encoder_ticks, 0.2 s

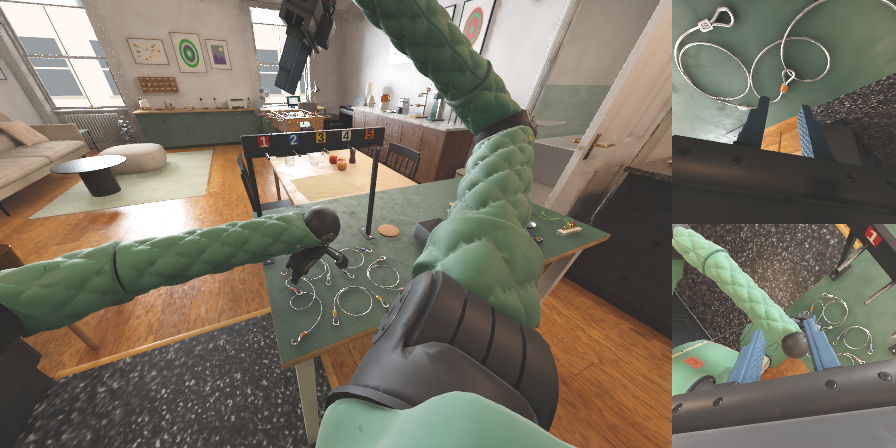R joints 18 101 31 121 -48 97 20, 449 -436 543, 27 32 -91, 45 -88 -18, 44. L joints 89 -19 -94 101 -111 98 120, 446 -419 83, 37 1 -93, -2 100 0, 33. Torso joints 551. Camera 117 -76 552, 44 -72 -54, -85 -53 1
2250,3195,2402,3429,1497,3156,2281,44,3059,1832,982,3193,786,3167,3411,33,551

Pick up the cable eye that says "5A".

2250,3196,2402,3429,1497,3156,2281,44,3051,1836,968,3186,775,3154,3405,24,551
